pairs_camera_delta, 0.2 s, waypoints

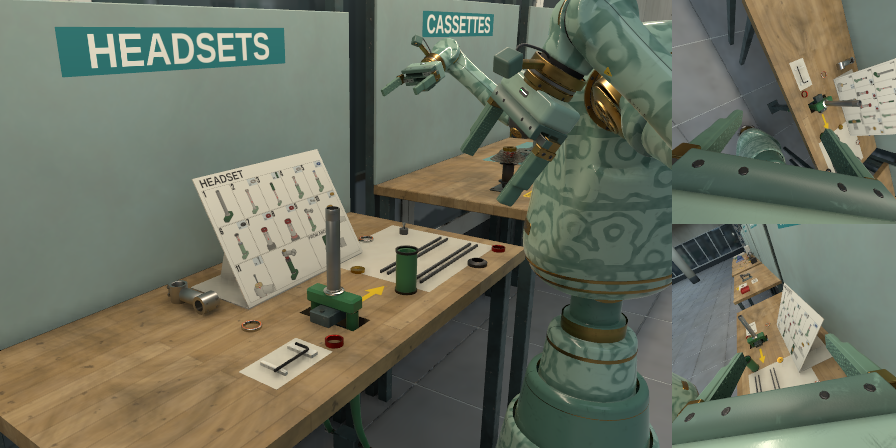R 174 -357 1561, -68 58 -45, -63 -14 77, 110. L 199 -71 762, -44 76 48, -21 -61 76, 110. Base. Camera 1349, -1 -95 -30

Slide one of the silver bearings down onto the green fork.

R: position x=+0 y=+0 z=+0 | L: position x=-2 y=+1 z=+3 rotation rx=+1.0 ry=+2.2 rz=+1.3 | base forward=+0 left=+0 turn_left=+0.0
